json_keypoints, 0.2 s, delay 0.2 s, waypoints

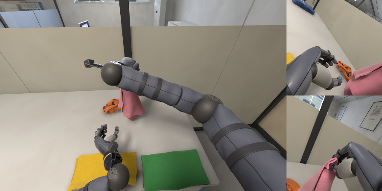R 650 82 1171, 57 5 -82, 79 -32 53, 0, tips 15 45 121, 20 60 126, 3 57 125, -13 51 122, -28 53 109. L 476 157 974, 97 -14 -22, -14 -99 0, 40, tips 15 -19 124, 21 -74 126, 4 -75 125, -13 -75 122, -28 -78 109. Base. Head 0 38. Camera 137 0 1436, 79 0 -62, 0 -100 0
{"right": {"points": [582.0, 75.9, 1269.3, 642.6, 85.2, 1165.7, 658.3, 78.8, 1176.2], "thumb": [14.8, 45.3, 121.3], "index": [19.7, 60.0, 126.3], "middle": [3.1, 57.3, 125.4], "ring": [-12.8, 51.3, 122.1], "little": [-27.9, 53.2, 108.9]}, "left": {"points": [359.7, 173.4, 1000.6, 471.3, 126.7, 974.5, 479.9, 186.4, 974.4], "thumb": [15.2, -19.3, 124.4], "index": [21.0, -74.0, 125.6], "middle": [4.2, -75.1, 125.1], "ring": [-12.5, -75.3, 121.7], "little": [-28.0, -77.8, 108.7]}, "base": [0.0, 0.0, 0.000], "head": [0.001, 0.662]}

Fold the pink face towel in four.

{"right": {"points": [582.5, 77.9, 1265.9, 643.1, 87.0, 1162.2, 658.8, 80.5, 1172.8], "thumb": [19.3, 67.1, 110.2], "index": [19.6, 39.4, 118.1], "middle": [4.7, 48.3, 120.9], "ring": [-12.8, 51.2, 122.1], "little": [-27.8, 53.1, 108.9]}, "left": {"points": [361.1, 166.0, 1000.2, 473.9, 121.5, 975.6, 481.4, 181.4, 975.6], "thumb": [15.0, -18.8, 124.4], "index": [21.0, -74.9, 125.6], "ring": [-12.6, -75.8, 121.7], "little": [-27.9, -77.6, 108.7]}, "head": [0.001, 0.665]}
